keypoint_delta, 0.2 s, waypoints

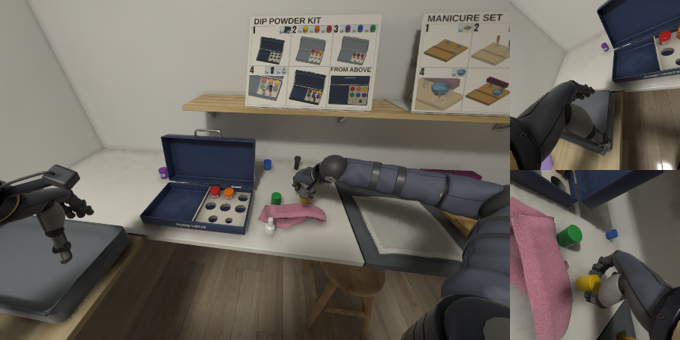R 191 453 517, 27 94 21, -60 -1 80, 32, tips 15 22 124, 24 68 125, 6 69 125, -10 40 63, -21 40 56. L -365 308 233, 0 100 0, 40 0 -91, 96, tips 15 12 123, 21 -106 124, 4 -106 125, -13 -107 122, -28 -104 102. Base. Head -24 34. Camera 502, 0 56 83, 100 0 0

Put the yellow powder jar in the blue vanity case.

R483472500492500513509501488t501511498i499495498m500494498r500500498l501500499 L500500500 E500500
